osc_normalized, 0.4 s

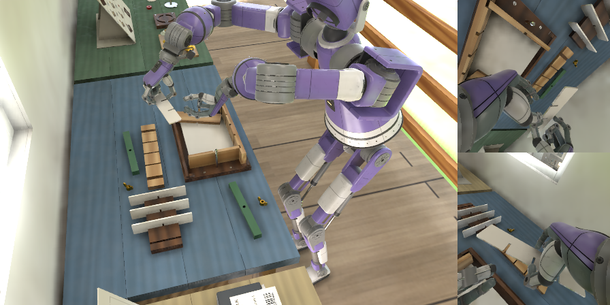R 573 -189 176, -3 15 -99, 98 17 0, 22, tips 16 21 106, 17 72 108, 6 44 65, -10 42 58. L 498 -140 182, 89 -46 -1, 1 0 100, 26, tips 15 -26 124, 23 -67 125, 6 -67 126, -10 -41 66. Base. Camera 749 875 946, -26 -68 -69, -93 37 0

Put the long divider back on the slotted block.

[0.000, 0.000, 0.000, 0.000, 0.000, 0.000, 0.84, 0.000, 0.000, 0.000, 0.000, 0.000, 0.000, 0.000, 0.000, 0.000, 0.000, 0.000, 0.000, 0.190, -0.042, -0.011, -0.020, 0.044, 0.035, 0.45, 0.000, 0.000, 0.000, 0.000, 0.000, 0.000, 0.000, 0.000, 0.000, 0.000, 0.000, 0.000, 0.000, 0.000, 0.000]
